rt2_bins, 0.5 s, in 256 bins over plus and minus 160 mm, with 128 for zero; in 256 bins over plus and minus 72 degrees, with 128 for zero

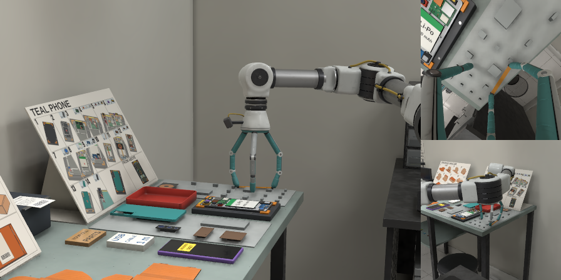R 559 -321 19, -2 10 -99, 17 -98 -11, 102, tips 0 -55 199, 50 29 200, -51 31 200. Base. Camera 153 1343 476, 30 -94 -19, -95 -30 0

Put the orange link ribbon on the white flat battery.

0 124 163 145 127 128 124 130 128 128 128 126 127 127 131 126 127 128 128 128
